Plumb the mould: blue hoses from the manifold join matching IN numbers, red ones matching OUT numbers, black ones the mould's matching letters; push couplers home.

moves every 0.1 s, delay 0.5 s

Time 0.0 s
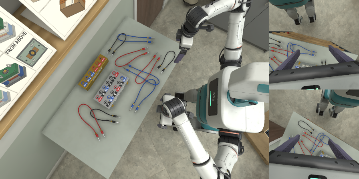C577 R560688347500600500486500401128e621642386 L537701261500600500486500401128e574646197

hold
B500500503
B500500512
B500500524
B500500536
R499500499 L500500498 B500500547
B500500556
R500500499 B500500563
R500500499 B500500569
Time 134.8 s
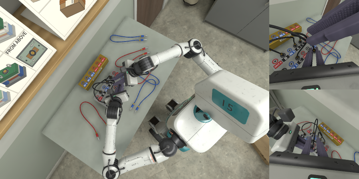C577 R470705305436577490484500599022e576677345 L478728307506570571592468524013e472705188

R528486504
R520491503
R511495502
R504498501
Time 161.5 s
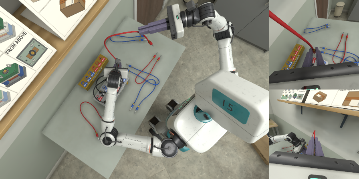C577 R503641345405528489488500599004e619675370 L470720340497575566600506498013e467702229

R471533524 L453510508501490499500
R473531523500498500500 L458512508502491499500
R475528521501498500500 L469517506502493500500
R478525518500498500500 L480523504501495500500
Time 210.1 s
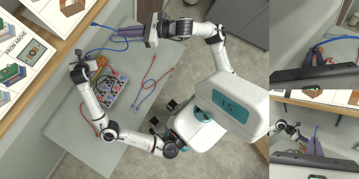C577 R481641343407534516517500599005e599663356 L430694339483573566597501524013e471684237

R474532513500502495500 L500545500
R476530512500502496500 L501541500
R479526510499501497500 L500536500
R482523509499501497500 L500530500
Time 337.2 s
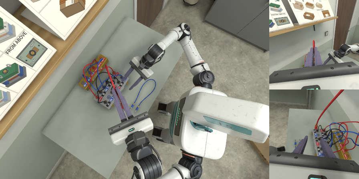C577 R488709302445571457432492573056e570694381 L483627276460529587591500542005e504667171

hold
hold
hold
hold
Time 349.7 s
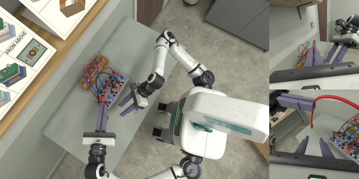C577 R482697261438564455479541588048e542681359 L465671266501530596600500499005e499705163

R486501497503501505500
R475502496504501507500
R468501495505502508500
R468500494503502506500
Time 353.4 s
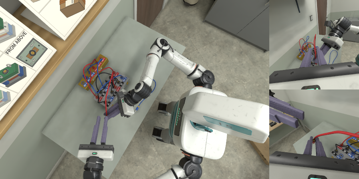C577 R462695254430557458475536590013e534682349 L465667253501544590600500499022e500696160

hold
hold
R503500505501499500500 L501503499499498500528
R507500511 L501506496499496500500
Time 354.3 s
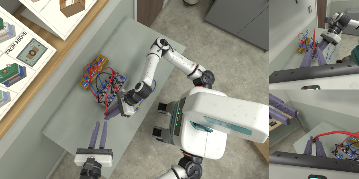C577 R463695255430557458475535590013e535682349 L465667246500558582600500500022e500687162

R523498548505498499500 L505526482495484498500
R520498549505498499500 L505526482495484498500
R518499550504498499500 L505526482495484498500
R513499551504498500500e538507520 L504523483496485499500
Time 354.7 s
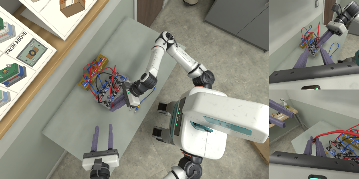C577 R470694267430558459473532591013e543682360 L466674241488561578599499516050e504691153

R508498552505498500500e534507516 L504520485497487499500
R502498552505498499500e527506511 L503514489497491499500
R495498551505498499500e519505507 L501508494498495499500
R487498550505498500500e511504504 L500504498
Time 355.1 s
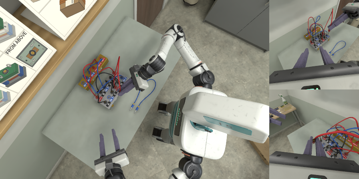C577 R480694289431561461471526592013e559686374 L468685234470566568591499541050e512695141

R481498548506498500500e502502501
R475498546506499500500e494499498
R470498542505499500500 L500500500
R465497539505499501500
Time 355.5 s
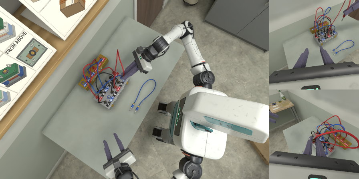C577 R483693312433564462468521592013e574690382 L470694227458570558581500558050e518696135

R461498536505499501500
R458498533505499501500
R457497531505499501500
R458497528504499501500
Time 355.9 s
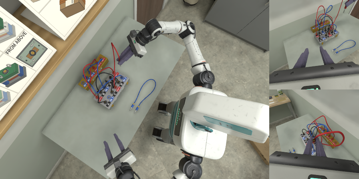C577 R475692333434567465465514592013e575691383 L470695227458571557580500560050e518697135

R460498525504499501500
R466500521504500501500
R473503515
R477504513503500501500
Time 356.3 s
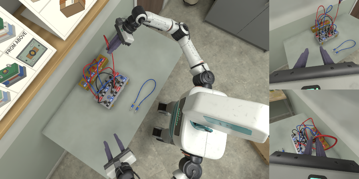C577 R459691349435569467462508592013e563688377 L470695227458571557580500560050e518697135

R480510512
R484524509502500500500
R488537507
R494546505
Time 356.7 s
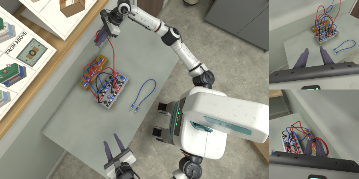C577 R442691360436570468459504591013e548682365 L470695227458571557580500560050e518697135

R499550502
R500549500
R500546499500500500500
R500543499
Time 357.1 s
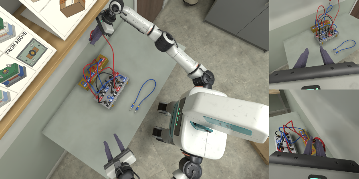C577 R434697364436571470458501591013e539678354 L470695226458571557580500560050e518697135

R501539500
R500533500
R500526500
R500518499
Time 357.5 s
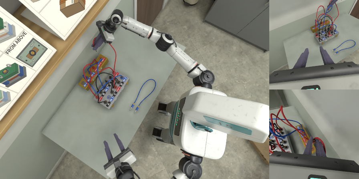C577 R432718365436571471459501591013e544693363 L470695227458571557580500559050e518697135

R500510500
R500504500
hold
hold
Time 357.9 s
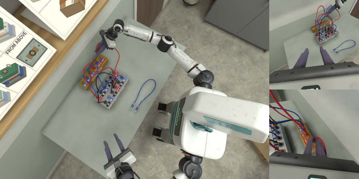C577 R432734365436571471459500591013e547703367 L470695227458571557580500559050e518697135

R501505503
R501510505
R500512503
R498512500
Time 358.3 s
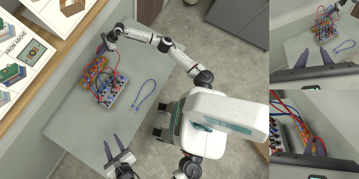C577 R432740365436571471459501591013e547705367 L470695227458571557580500559050e518697135

R498511499
R499510500
R500506500
R500503500
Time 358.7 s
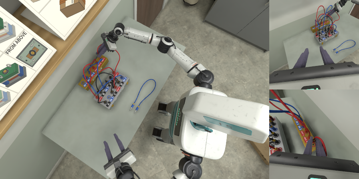C577 R432743366436571471459501591013e547706367 L470695227458571557580500559050e518697135

hold
hold
R500512500501500499500
R501520501501500498500
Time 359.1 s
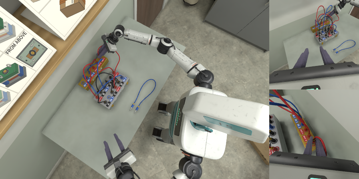C577 R432747366436571471459501591013e547708367 L470695227458571557580500559050e518697135

R502530502501500496500
R503537502501500494500
R503544503502499492500
R504550503502499491500
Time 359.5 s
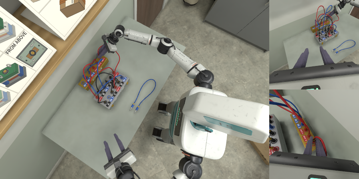C577 R432747366435571471459500591013e547708367 L470695227458571557580500559050e518697135

R504545503
R504539503
hold
hold
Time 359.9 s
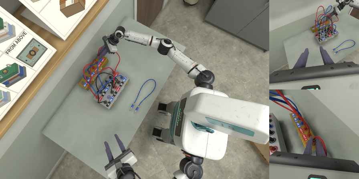C577 R432750366435570471459500591013e547710366 L471694226458570557580500559050e518696135

R502519502501500496500
R500503500501500500500
R500499499
R499498499500500500500
hold
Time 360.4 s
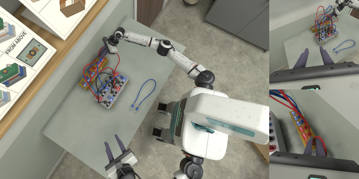C577 R432753366436571470459501591013e546711365 L471695226458570557580500559050e518697135

hold
R500498500500500500512
hold
hold
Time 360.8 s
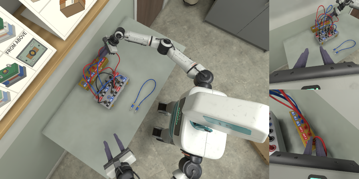C577 R432753366436571471459500591013e548711367 L470695227458571557580500559050e518697135

hold
hold
R503498502
R507493503
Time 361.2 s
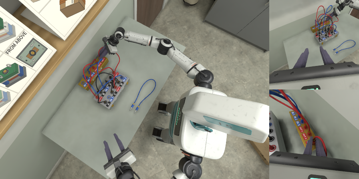C577 R432753366436571471459500591013e548711367 L470695227458571557580500559050e518697135

R513485506
R518479509
R523472512
R526466514
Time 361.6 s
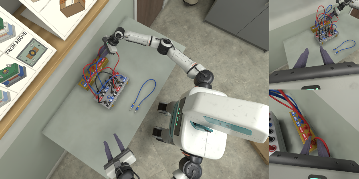C577 R432752366436571471459500591025e548711367 L470695227458571557580500559050e518697135

R526461515
R524456515
R523452513
R522449511
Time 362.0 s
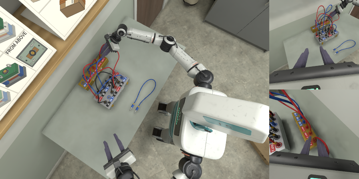C577 R437746368436571471458500591025e552709371 L470695227458571557580500559050e518697135

R520455505
R518459499500500500525
R521466490
R524473479500499500500
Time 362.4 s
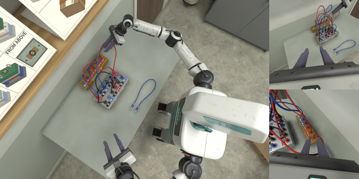C577 R448729373436571471459500591025e560704377 L470695227458571557580500559050e518697135

R526481469
R527486461
R528490458499498500500e522497507
R528491458
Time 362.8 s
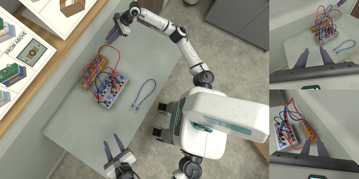C577 R455712375435571471459500591025e565697379 L470695227458571557580500559050e518697135

R528493457
R528493457500498499500
R528493457
R528493458
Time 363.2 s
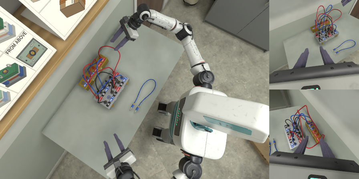C577 R468702360435570471459499591050e574695383 L470695227458571557580500559050e518697135

R526493462499498500500
R522494467
R515497477
R509498486
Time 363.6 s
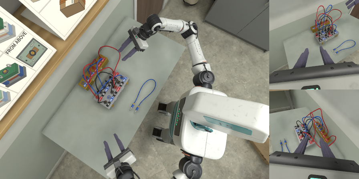C577 R481698342436571470457499590050e581694385 L470695227458571557580500559050e518696135

R504499494
R501499498
hold
hold
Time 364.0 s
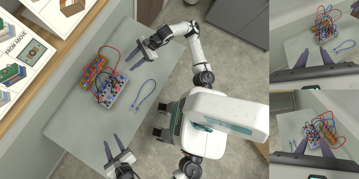C577 R492696326436570469456500590050e583692385 L470695227458571557580500559050e518696135

B500500499
B500500493
B500500482
B500500468
R500500502 L500500501 B500500456
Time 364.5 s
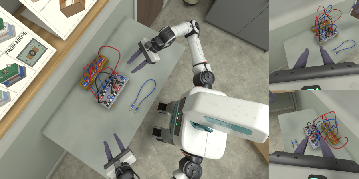C577 R494695324436570468455500589050e583692385 L470695227458571557580500559050e518696135

L500500502 B500500445
R501500501 B500500437
B500500431
B500500427
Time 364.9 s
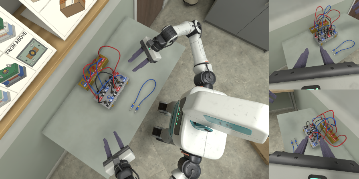C577 R496695327435570471459500591050e586692385 L469695231460571559583500556050e516696137

B500500426
B500500427
B500500431
B500500437
